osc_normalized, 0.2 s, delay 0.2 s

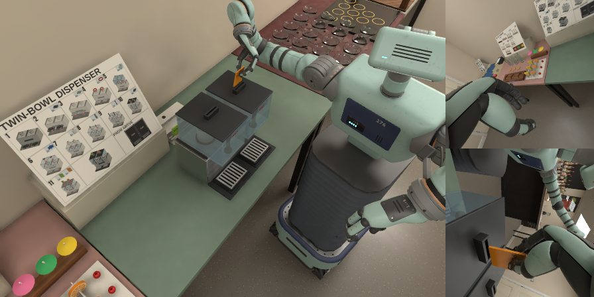R 350 -376 1157, 75 14 -64, -18 98 0, 0, tips 12 32 104, 20 43 106, 5 45 105. L 602 199 1277, 1 0 -100, -86 50 -1, 26, tips 13 -20 105, 20 -58 105, 5 -59 105. Base. Camera 949 203 1807, -42 -46 -78, -75 67 1

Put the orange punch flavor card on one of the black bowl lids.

[-0.004, 0.002, 0.003, 0.000, 0.000, 0.000, 1.00, 0.000, 0.000, 0.000, 0.000, 0.000, 0.000, 0.000, 0.000, 0.000, -0.003, 0.002, 0.084, 0.000, 0.000, 0.000, 0.35, 0.000, 0.000, 0.000, 0.000, 0.000, 0.000, 0.000, 0.000, 0.000, 0.000, 0.000, 0.000]
